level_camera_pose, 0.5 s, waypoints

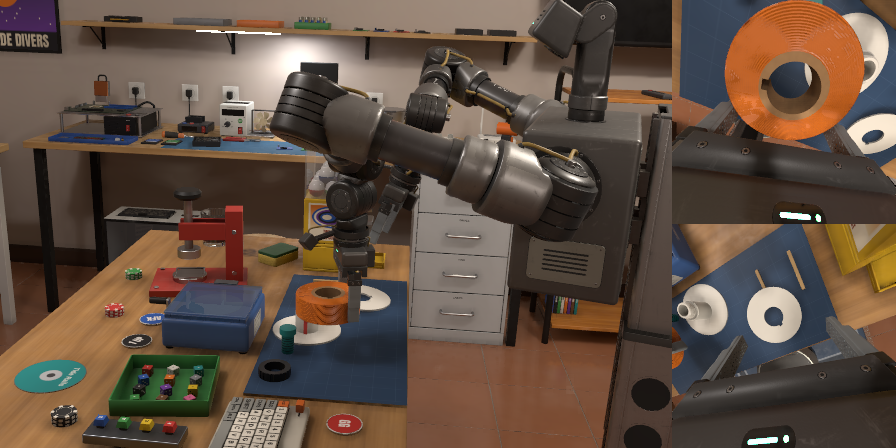R 115 482 1553, -35 94 4, 30 7 95, 110. L 41 539 1272, 1 100 0, -15 1 99, 105. Camera 643, 1 29 96, 100 -3 0
R529621638465594504530507595110 L510635568501600500485501599105

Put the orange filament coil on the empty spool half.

R530622638466594504536509593110 L500637588500600500509500600095
